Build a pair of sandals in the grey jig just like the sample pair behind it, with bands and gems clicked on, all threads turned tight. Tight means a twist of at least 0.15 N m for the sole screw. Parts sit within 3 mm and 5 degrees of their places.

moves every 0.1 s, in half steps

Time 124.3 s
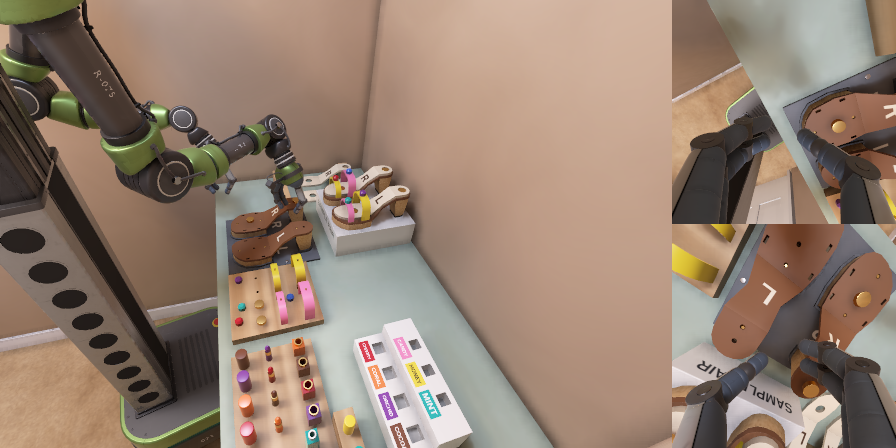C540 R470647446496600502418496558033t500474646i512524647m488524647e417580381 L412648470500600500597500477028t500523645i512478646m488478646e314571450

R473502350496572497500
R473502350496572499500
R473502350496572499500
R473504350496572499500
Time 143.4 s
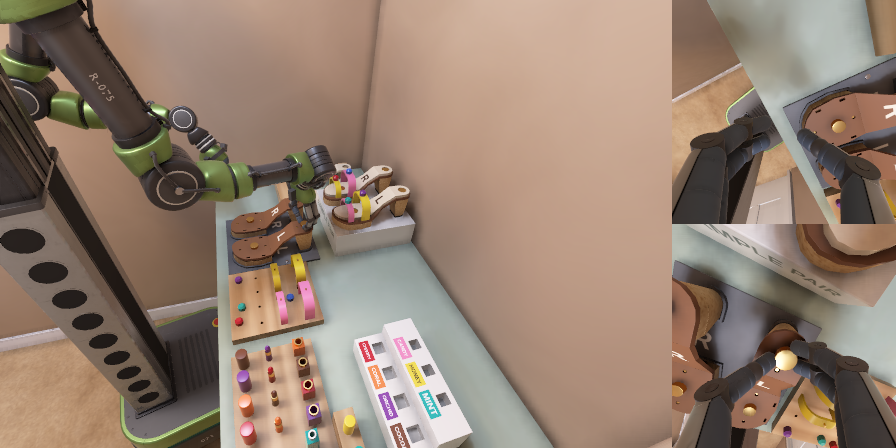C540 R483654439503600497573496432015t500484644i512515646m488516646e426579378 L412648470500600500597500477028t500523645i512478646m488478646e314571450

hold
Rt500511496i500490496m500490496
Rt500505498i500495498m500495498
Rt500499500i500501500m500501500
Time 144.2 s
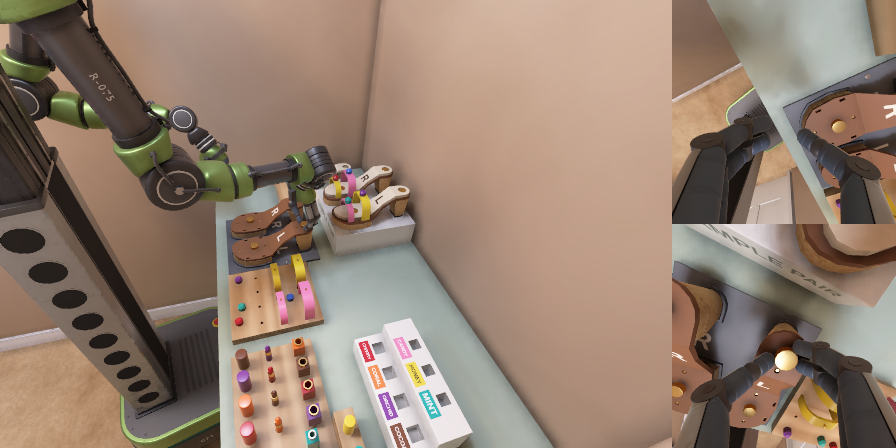C540 R483654439503600497573496432021t500481644i512518647m488520647e426579378 L412648470500600500597500477028t500523645i512478646m488478646e314571450

hold
Rt500498501
R498492500t500498501
R498478500
R498466500i500502500m500501500
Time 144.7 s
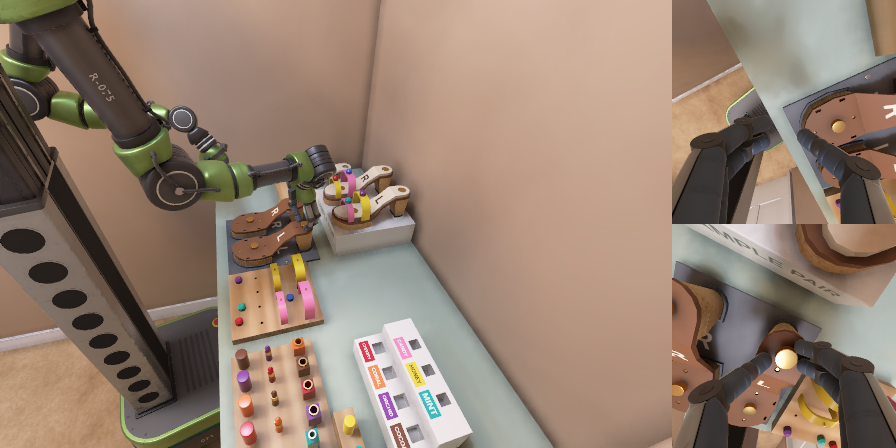C540 R483653439503600498573496432025t500478645i512520647m488521647e426579378 L412648470500600500597500477028t500523645i512478646m488478646e314571450

R498458498
R498466498
hold
hold
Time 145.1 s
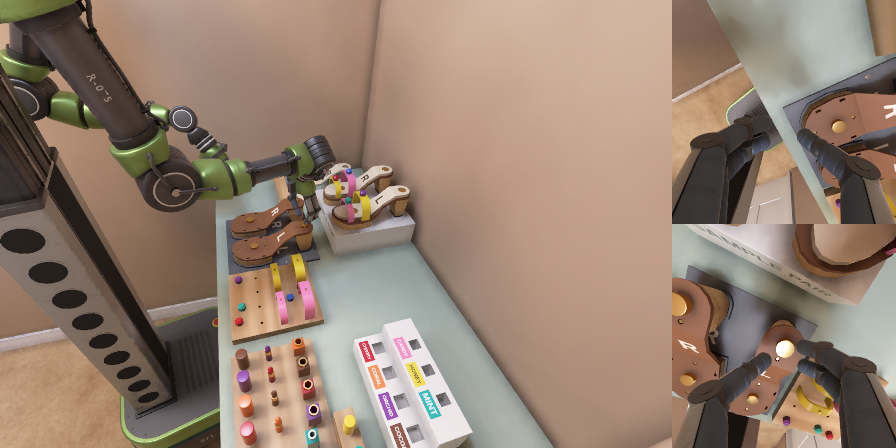C540 R483647439504600498573496432027t500478645i512522647m488522647e425580377 L412648470500600500597500477028t500523645i512478646m488478646e314571450

hold
hold
Rt500498501i500501500m500501500
Rt500489504i500511503m500511503
Rt500471505i500528504m500528504
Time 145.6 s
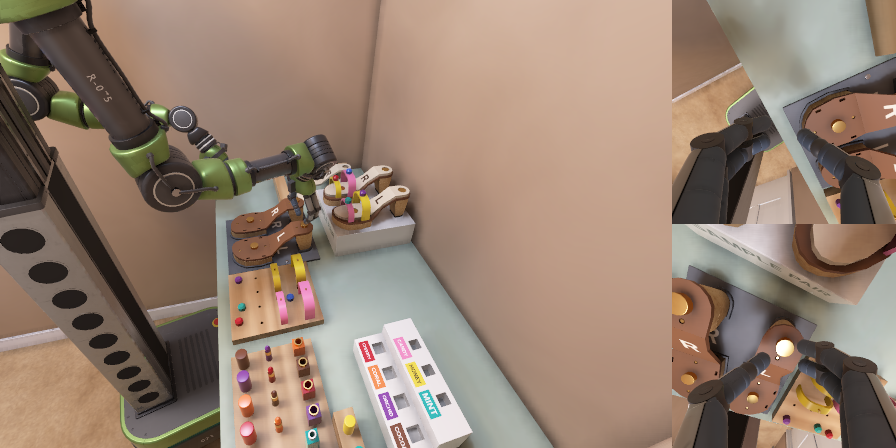C540 R483647439503600497573496432033t500474647i512524648m488524648e425580377 L412648470500600500597500477028t500523645i512478646m488478646e314571450

Rt500461501i500542501m500541501
Rt500460497i500540497m500539497
Rt500473495i500526495m500527495
Rm500513497
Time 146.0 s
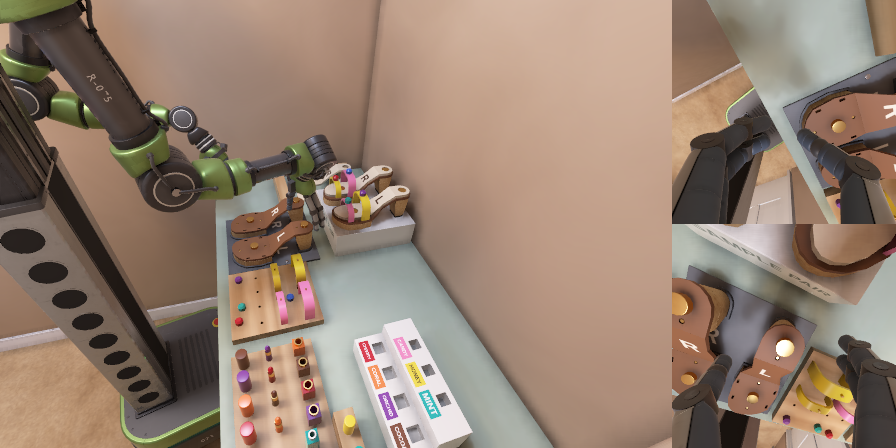C540 R483647439503600497573496432123t500429647i512569648m488569648e425580377 L412648470500600500597500477028t500523645i512478646m488478646e314571450

hold
hold
Ri500501500 Lt500501501i500499501m500499501
Lt500511503i500490503m500490503
Lt500528505i500472504m500472504
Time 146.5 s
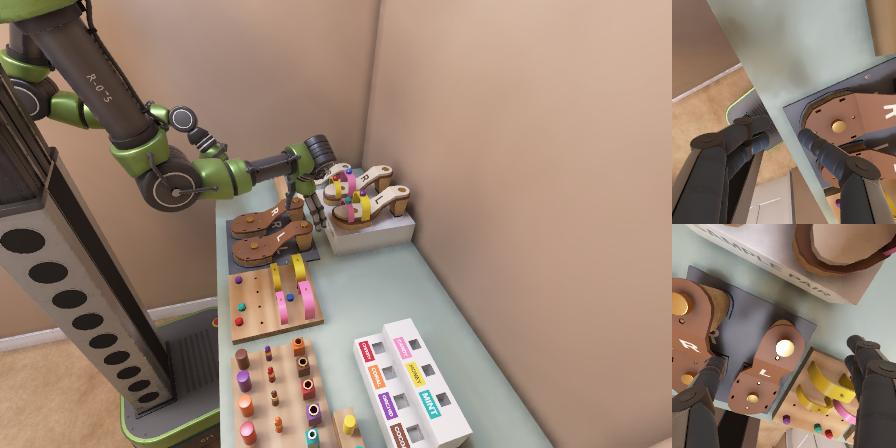C540 R483647439503600497573496432126t500425645i512574646m488574647e425580377 L412648470500600500597500477033t500526646i512476648m488476648e314571450

Lt500539502i500461501m500461501
Lt500539497i500460497m500460497
Lt500526495i500473495m500473495
Li500486497
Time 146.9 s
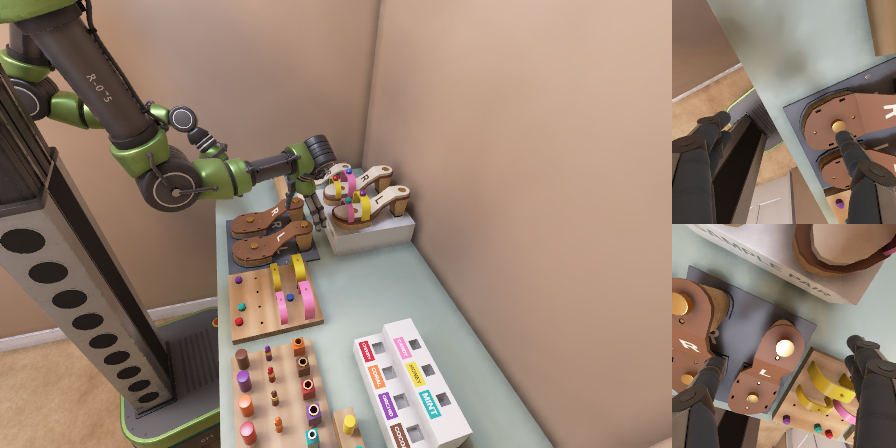C540 R483647439503600497573496432126t500425645i512574647m488574647e425580377 L412648470500600500597500477122t500570647i512431648m488431648e314571450

hold
Lm500498500
R500500500500498500500t500506500i500494500m500494500 L498496498t500494500i500506500m500506500
R500500500500490500500t500512500i500488500m500488500 L497482495t500488500i500512500m500513500
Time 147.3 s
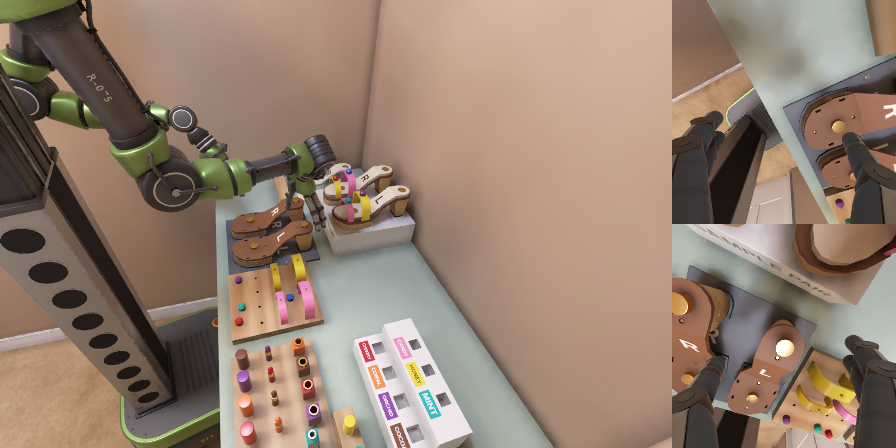C540 R483647439503600497574496432124t500428646i512570647m488570647e425580377 L412647470500600500597500477123t500571646i512430647m488431647e314571450

R500502500502478502500t500512500i500489500m500489500 L488466488t500488500
R498504498502458502500t500511500i500489500m500490500 L471460470t500489499i500510499m500511499
R499506496501440504500t500511500i500489500m500490500 L460464454t500489500i500510500m500512500
R499510496501428504500t500511500i500489500m500490500 L470476443t500488500i500511500m500512500
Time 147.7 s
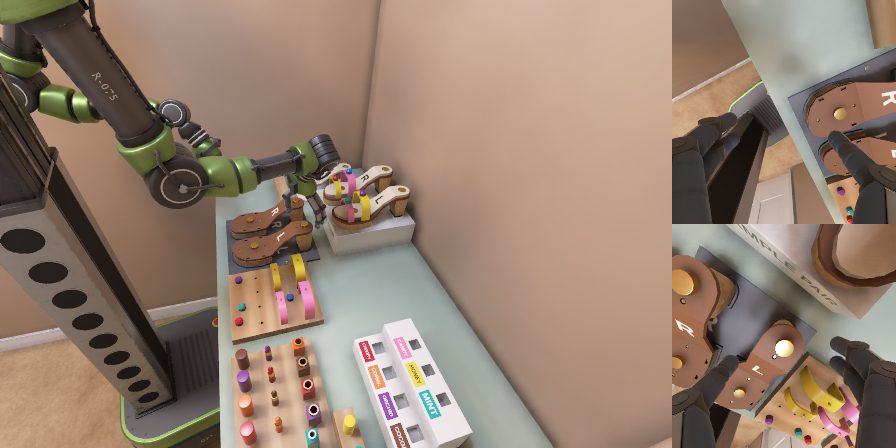C540 R483648439503600499587497451095t500444646i512555647m488556647e428579379 L408641465500600500597500477093t500555646i512444647m488447646e309568452

R498514498503428505500t500511500i500489500m500490500 L496488444t500488500i500511500m500513499
R498520498501444504500t500511497i500489497m500490499 L541498457500502500500t500488496i500511499m500512494
R498522500501462504500t500511493i500489493m500489495 L585502469t500488490i500511493m500513488
R500518500t500513487i500488487m500489490 L617510483t500487485i500512488m500513486
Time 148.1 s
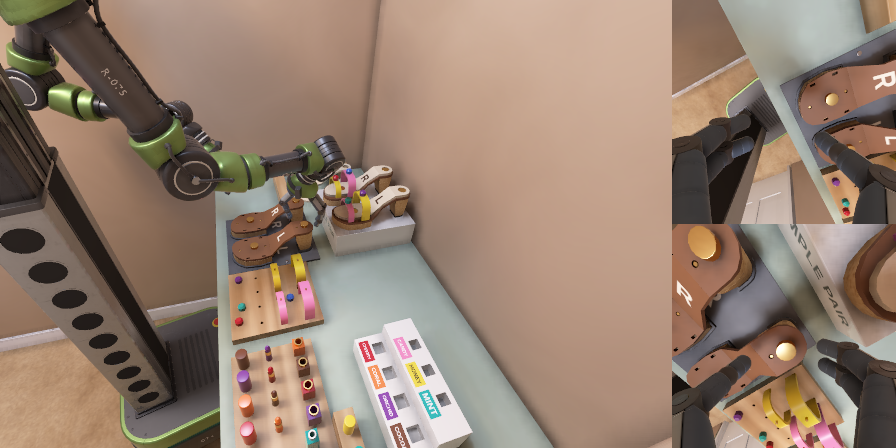C540 R482650439500600500598500480066t500458641i512540642m488542644e432577383 L414641458500600500597500476060t500539639i512459643m488464638e310570463

Rt500513487i500488487m500487485 L627526493t500489488i500512486m500511490
Rt500511491i500489491m500489489 L618558500t500489493i500511490m500509495
Rt500509496i500491496m500490494 L595588504t500497498i500509495m500502499
Rt500500499i500501499m500501501 L563610502t500496499i500503498m500503499
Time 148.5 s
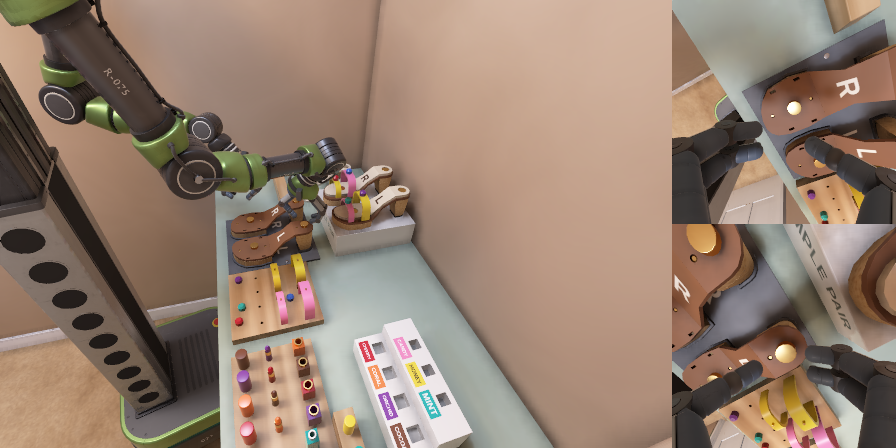C540 R483651439500600500598500482039t500472630i512527631m488528632e433577384 L433650458500600500597500476039t500529630i512473631m488473631e329578463

Rt500502499i500499499m500498499 L536610501t500499500m500501500
Rt500503498i500497499m500497498 L516592501t500496498i500502499m500503499
Rt500508497i500493498m500493497 L506566499t500499500i500501500m500501500
Rt500511496i500492498m500492497 Lt500496498i500503499m500503499
